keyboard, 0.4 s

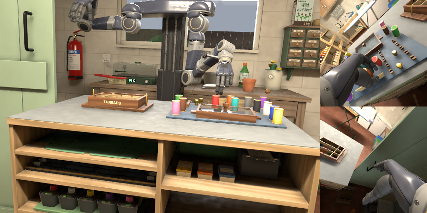R -400 -164 1413, 0 100 0, -37 0 -93, 96, tips 15 -12 123, 21 106 124, 4 106 125, -13 107 122, -28 104 102. L 283 143 1215, 0 100 -3, 21 3 98, 16, tips 15 -31 124, 24 -62 126, 6 -62 125, -10 -40 66, -22 -40 59. Base. Camera 1115, 1 18 98, 100 -5 0

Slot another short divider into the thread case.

L> d36 r11 s4 k12 q1 j3 x11 thumb 0 -10 -3 index -1 6 -1 middle 0 4 -1
